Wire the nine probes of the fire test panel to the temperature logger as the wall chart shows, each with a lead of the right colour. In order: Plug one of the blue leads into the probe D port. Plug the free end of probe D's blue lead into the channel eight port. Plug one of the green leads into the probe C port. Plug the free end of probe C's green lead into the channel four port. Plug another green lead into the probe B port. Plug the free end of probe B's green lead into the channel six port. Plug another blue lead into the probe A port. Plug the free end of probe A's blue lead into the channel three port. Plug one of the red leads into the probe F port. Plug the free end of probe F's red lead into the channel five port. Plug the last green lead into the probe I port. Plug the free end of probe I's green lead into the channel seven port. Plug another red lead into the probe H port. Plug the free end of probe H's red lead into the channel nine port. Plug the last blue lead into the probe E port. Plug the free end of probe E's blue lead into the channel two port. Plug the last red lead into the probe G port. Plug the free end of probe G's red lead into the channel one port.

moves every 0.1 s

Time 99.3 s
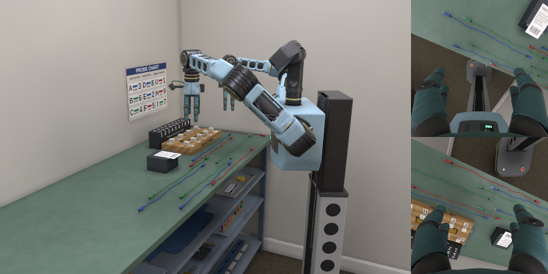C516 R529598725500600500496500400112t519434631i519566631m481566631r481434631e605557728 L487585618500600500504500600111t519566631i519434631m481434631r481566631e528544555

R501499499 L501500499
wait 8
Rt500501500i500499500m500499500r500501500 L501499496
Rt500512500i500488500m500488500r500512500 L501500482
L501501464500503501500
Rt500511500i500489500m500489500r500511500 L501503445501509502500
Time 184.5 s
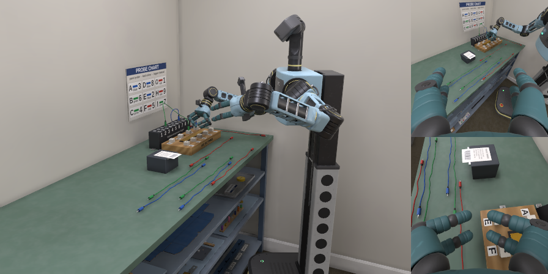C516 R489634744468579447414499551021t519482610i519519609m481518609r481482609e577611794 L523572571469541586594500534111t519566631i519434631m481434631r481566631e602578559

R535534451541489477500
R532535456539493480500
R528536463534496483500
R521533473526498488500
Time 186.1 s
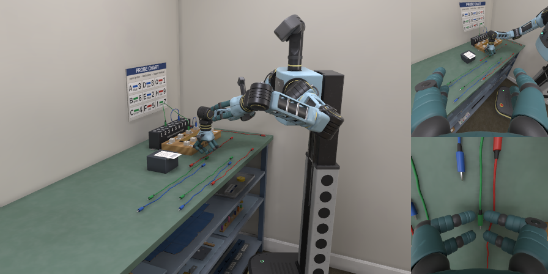C516 R500663720501600500410501543010t519488608i519513608m481513608r481487608e556615771 L523572571469541586594500534111t519566631i519434631m481434631r481566631e602578559

R497523496t500503498i500495497m500495497r500505497
R500518499t500499501i500501501m500501501r500499501
R501514500i500501502m500501502r500499502
R501512501t500499502
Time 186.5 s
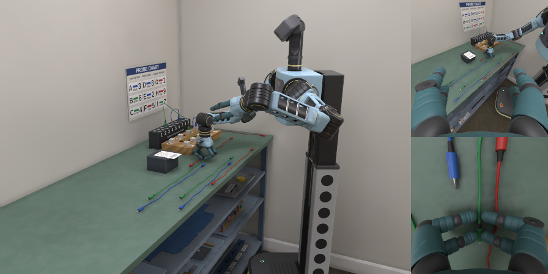C516 R499670718500600500410500543006t519489608i519511608m481510608r481489607e556617769 L523572571469540586594500534111t519566631i519434631m481434631r481566631e602578559

hold
R501504501m500501501
hold
hold
R501503501
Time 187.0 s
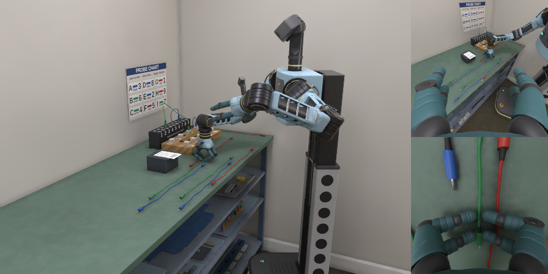C516 R499672718500600500410500543007t519489609i519512609m481512609r481488609e557617769 L523572571469540586594500534111t519566631i519434631m481434631r481566631e602578559

Rr500501501
R501504501
Rt500499501
hold
Rm500500501
Rr500501502
hold
Rt500504501i500495501r500500501
R501505501i500495500
Rt500505500r500499500
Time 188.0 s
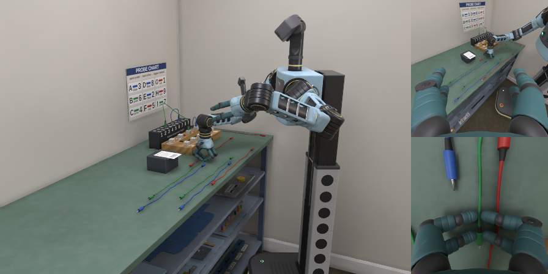C516 R499672718500600500410500543001t519491609i519509609m481512609r481488609e557617769 L523572571469540586594500534111t519566631i519434631m481434631r481566631e602578559

Rt500505500i500495500
Rt500505500
Rt500500501i500499500
Rt500504497i500494495m500493496r500507496
R501504501t500507493i500488490m500487491r500513491
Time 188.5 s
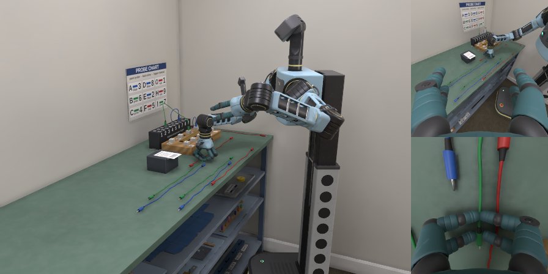C516 R499672718499600500410499543000t519494608i519507608m481511608r481488608e557617769 L523572571469540586594500534111t519566631i519434631m481434631r481566631e602578559

R501500501t500510491i500484486m500484487r500517487
R501493501
R501484501i500485488r500515489
R502475502
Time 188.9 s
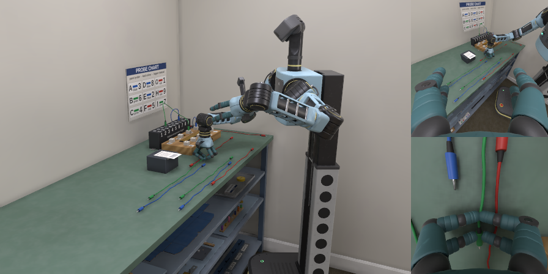C516 R499669718500600500410500543000t519494608i519506608m481510607r481490607e556617769 L523572571469541586594500534111t519566631i519434631m481434631r481566631e602578559

R505465505499500501500
R510455510496500502500
R517445518490500504500
R524439526483500507500
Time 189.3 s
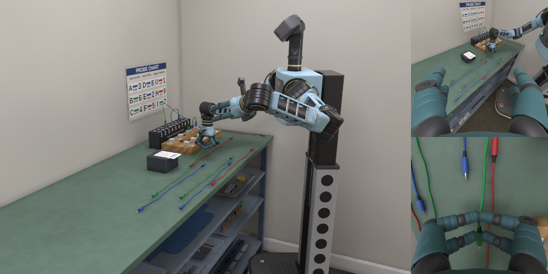C516 R502654722496600493410499543000t519494608i519506608m481510607r481490608e558615775 L523572571469540586594500533111t519566631i519434631m481434631r481566631e602578559

R529438533477500510500
R532441536473499512500
R531447536472499513500
R528455533474499512500
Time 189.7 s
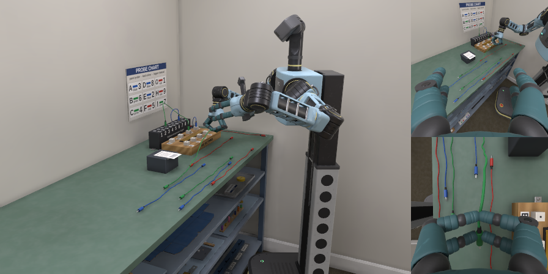C516 R512634733482591463410500543000t519494608i519506608m481510607r481490608e576610794 L523572571469540586594500533111t519566631i519434631m481434631r481566631e602578559

R523462530477500511500
R520468527479501510500
R518470528478503510500
R520469532476505512500
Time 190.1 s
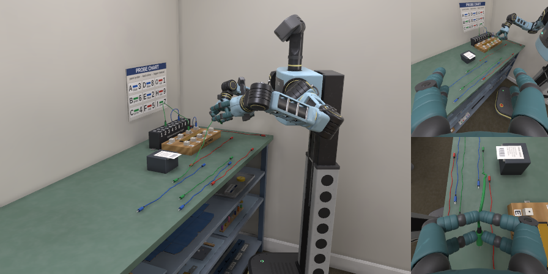C516 R518622741471576442410500544000t519494608i519506608m481510607r481490608e598605802 L523572571469540586594500533111t519566631i519434631m481434631r481566631e602578559

R523466541472507515500
R526464550467509519500
R527464557464512522500
R524467560462515525500
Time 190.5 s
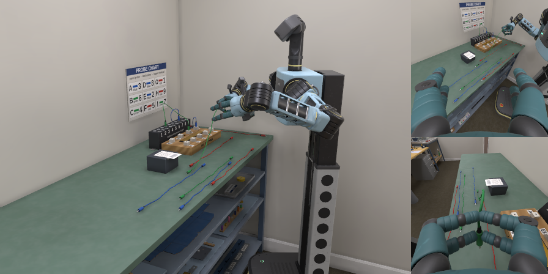C516 R525609757451541423416500554000t519494608i519506608m481510607r481490608e619617787 L523572571469540586594500534111t519566631i519434631m481434631r481566631e601578559

R516473559464519527500
R505480556466522529500
R487487549473526526500
R465494541482530519500
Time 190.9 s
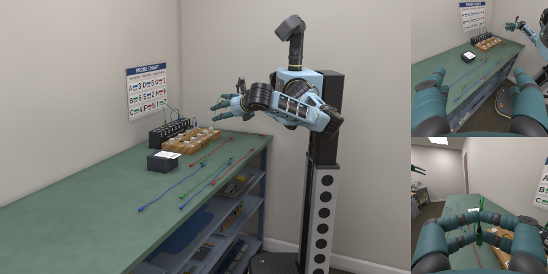C516 R525601775426495433433499574000t519494607i519506608m481510607r481490608e622627767 L523572571469540586594500534111t519566631i519434631m481434631r481566631e601578559

R446500531491531509500
R433505523498530501500
R428509517502528495500
R427513513503526492500e468506504
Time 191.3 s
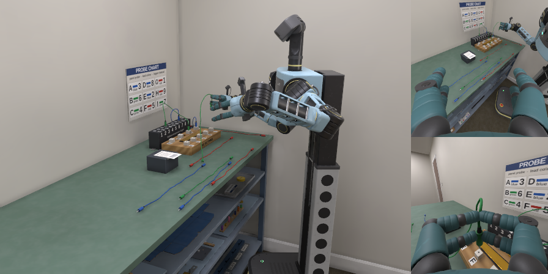C516 R502603783409492460460500591000t519494607i519506608m481510607r481490608e613631763 L523572571469541586594500534111t519566631i519434631m481434631r481566631e601578559

R428518511503524492500
R429523509503522492500
R431530508502520492500
R434537506502518493500
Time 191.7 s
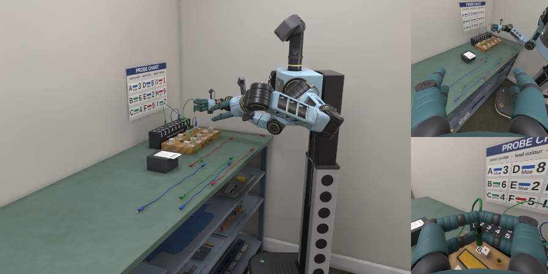C516 R477611786402501482482501598000t519494608i519506608m481510607r481490608e600633764 L523572571469541586594500534111t519566631i519434631m481434631r481566631e602578559

R442545505501514494500
R451552503501509496500
R465553502
R478548502
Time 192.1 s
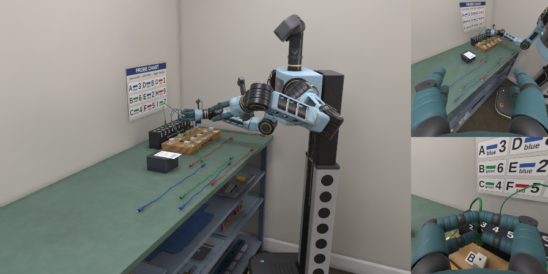C516 R461628787400505492492500600000t519494607i519506608m481510607r481490608e587633762 L523572571469541586594500534111t519566631i519434631m481434631r481566631e602578559

R489539502
R495530501
R498521501
hold
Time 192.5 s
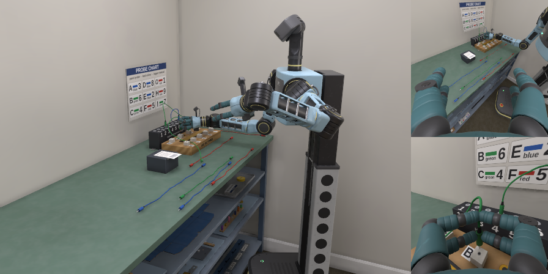C516 R459637787400505492492500600000t519494607i519506608m481510607r481490608e584633761 L523572571469540586594500534111t519566631i519434631m481434631r481566631e602578559

hold
hold
hold
hold
R501501500
